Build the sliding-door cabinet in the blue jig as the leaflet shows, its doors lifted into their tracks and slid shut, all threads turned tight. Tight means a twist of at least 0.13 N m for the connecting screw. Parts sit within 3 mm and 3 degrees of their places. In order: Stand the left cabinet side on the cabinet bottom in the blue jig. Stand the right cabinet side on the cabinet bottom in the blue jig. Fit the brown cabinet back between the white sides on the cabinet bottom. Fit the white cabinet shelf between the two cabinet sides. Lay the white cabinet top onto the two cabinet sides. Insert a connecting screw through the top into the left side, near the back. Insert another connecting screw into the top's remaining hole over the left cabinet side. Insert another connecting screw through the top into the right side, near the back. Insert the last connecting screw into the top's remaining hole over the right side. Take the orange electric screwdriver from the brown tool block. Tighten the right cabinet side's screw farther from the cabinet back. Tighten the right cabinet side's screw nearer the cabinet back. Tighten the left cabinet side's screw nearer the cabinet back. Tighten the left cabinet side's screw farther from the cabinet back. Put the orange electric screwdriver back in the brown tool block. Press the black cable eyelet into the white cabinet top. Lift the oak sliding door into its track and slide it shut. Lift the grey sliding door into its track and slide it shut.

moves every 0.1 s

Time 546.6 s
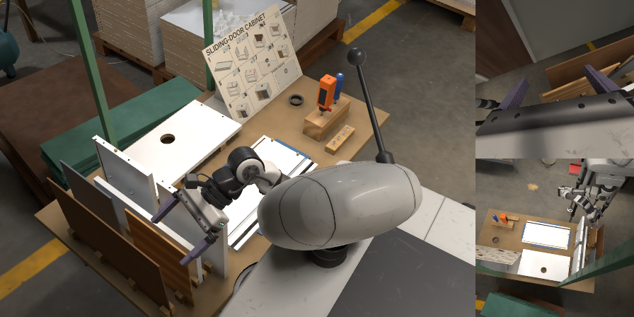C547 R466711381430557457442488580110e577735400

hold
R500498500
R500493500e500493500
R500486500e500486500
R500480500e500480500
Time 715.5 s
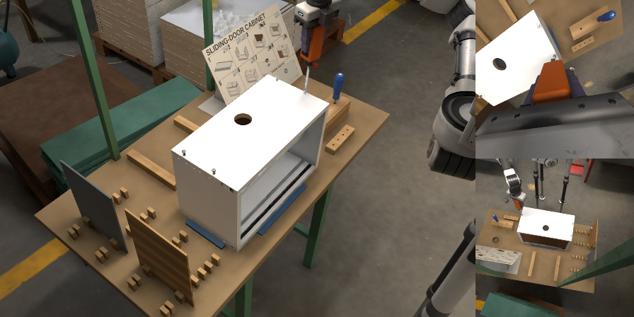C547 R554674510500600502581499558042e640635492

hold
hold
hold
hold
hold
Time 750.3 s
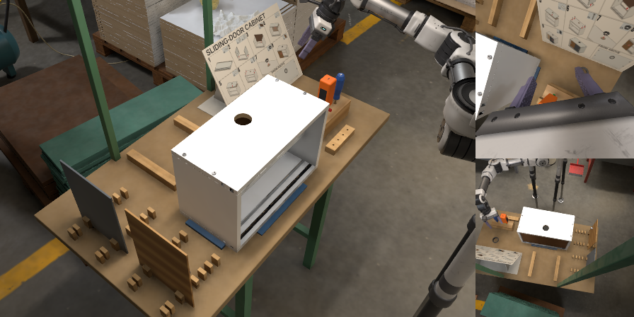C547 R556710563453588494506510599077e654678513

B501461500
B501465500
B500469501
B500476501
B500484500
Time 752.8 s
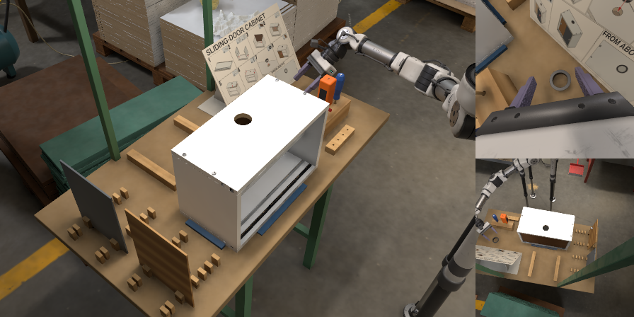C547 R561763582434570474464500593077e651710523

R498526502501500500500
R499514501
hold
hold
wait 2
R496507500
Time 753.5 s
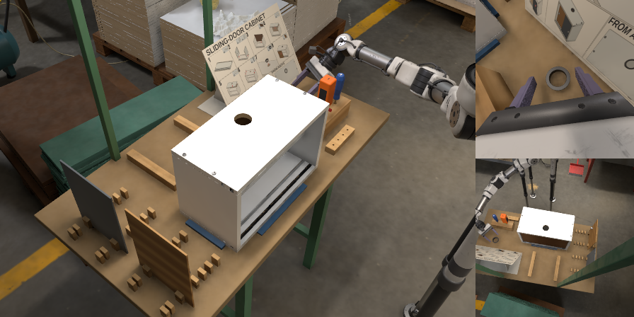C547 R560768582434570475464499593077e648712522

R493513500
R492516499
R495513500
R498511500
R499510500
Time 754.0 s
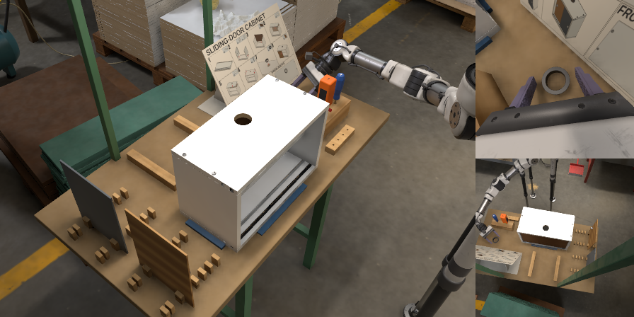C547 R558775582434570475464499593077e643713522

R500507500
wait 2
R500500500500500500460
R500500500500500500460
R500500500500500500460
hold
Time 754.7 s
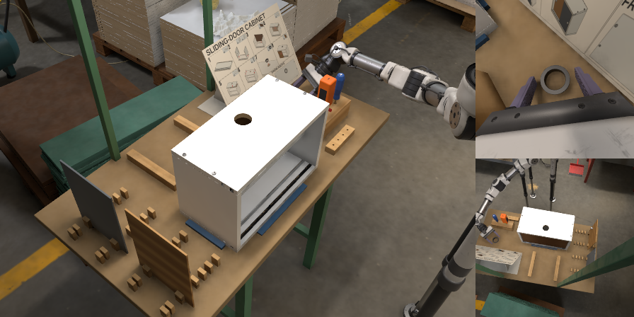C547 R558776582434570475464499593068e642714521

R500500500500500500460
R500500500500500500460
R500500500500500500490
R500500500500500500490
R500500500500500500490
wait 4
R500487500
R500473499
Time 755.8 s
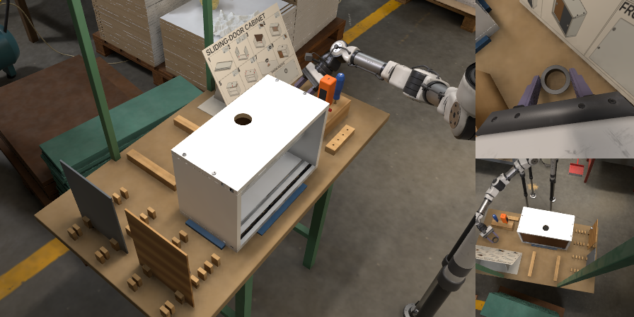C547 R558773582434570475465499593056e643713522

R501460499
R502455497
R502449497
R502447496
R502445495
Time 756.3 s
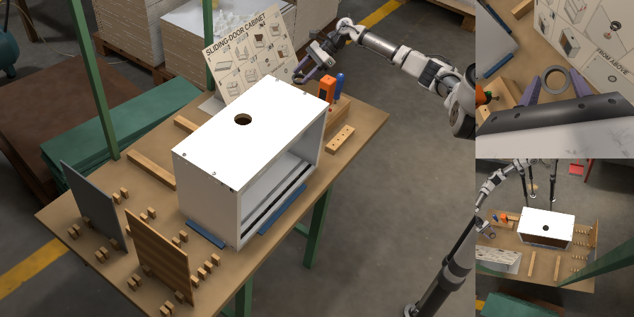C547 R559751581434571476465499594056e653706524

R502446495
R502445495
R500446495
R495446496499501500500
R488448496499504501500
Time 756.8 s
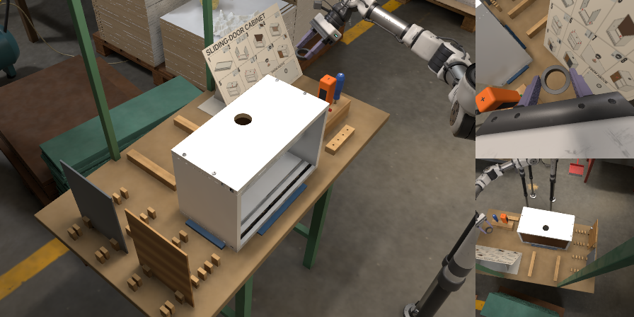C547 R558721578433571476466500594056e658695527

R476454496500507502500
R464462496500510503500
R454473497500513503500
R448482498500515504500
R446488499501516504500
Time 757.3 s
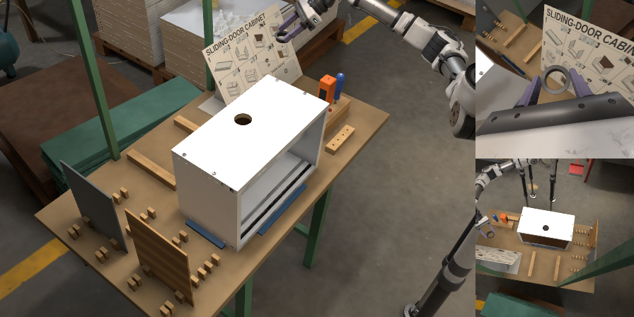C547 R537705577426567491486499599056e652687529

R445491500501516504500
R445492500501516504500
R445492500501517504500
R446492500500517504500
R446491501500516504500
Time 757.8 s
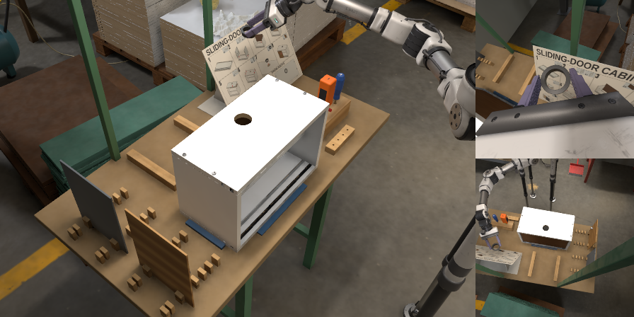C547 R509701578423562512515498599056e636681531

R446492500501516504500
R446492500501516504500
R448492500501516504500
R451492500501516503500
R460494500501513503500
